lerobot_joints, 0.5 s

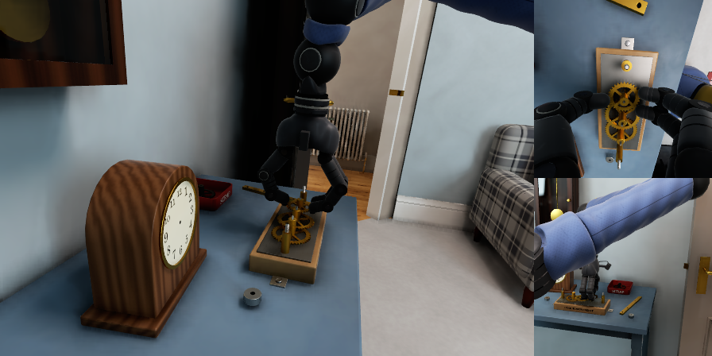R joints 117 35 -117 127 -69 9 -12, 608 -143 59, 2 -2 -100, -98 -18 -2, 39, tips 0 -31 159, 15 31 160, -15 30 160. Torso joints 540. Base. Camera 443 401 299, 38 -87 -32, -91 -42 7
{"j1.pos": 117.0, "j2.pos": 34.6, "j3.pos": -117.4, "j4.pos": 127.0, "j5.pos": -69.1, "j6.pos": 9.4, "j7.pos": -11.5, "grip.pos": 26, "thumb_x.pos": 0.0, "thumb_y.pos": -31.1, "thumb_z.pos": 159.0, "index_x.pos": 15.2, "index_y.pos": 31.1, "index_z.pos": 160.0, "middle_x.pos": -15.2, "middle_y.pos": 30.1, "middle_z.pos": 159.8, "t1.pos": 539.6, "forward.pos": 0.0, "left.pos": 0.0, "turn_left.pos": 0.0}

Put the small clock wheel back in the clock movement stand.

{"j1.pos": 116.8, "j2.pos": 34.5, "j3.pos": -117.7, "j4.pos": 127.0, "j5.pos": -68.8, "j6.pos": 8.9, "j7.pos": -11.6, "grip.pos": 16, "thumb_x.pos": 0.0, "thumb_y.pos": -27.1, "thumb_z.pos": 157.4, "index_x.pos": 15.2, "index_y.pos": 28.2, "index_z.pos": 158.9, "middle_x.pos": -15.2, "middle_y.pos": 27.5, "middle_z.pos": 158.9, "t1.pos": 540.1, "forward.pos": 0.0, "left.pos": 0.0, "turn_left.pos": 0.0}
